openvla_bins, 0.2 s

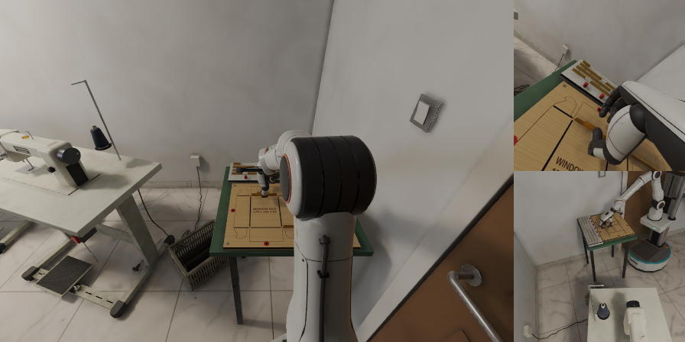R 30 83 948, 0 79 62, -1 -62 79, 14, tips 24 41 155, 24 92 157, 9 61 106, -14 57 94, -31 56 84. Base. Head -23 36. Camera 1473, 0 -81 -59

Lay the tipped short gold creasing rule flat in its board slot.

128 116 119 128 128 128 27 128 128 128 128 128 128 128 128 128 128 128 128 128 128 128 128 128 128 128 128
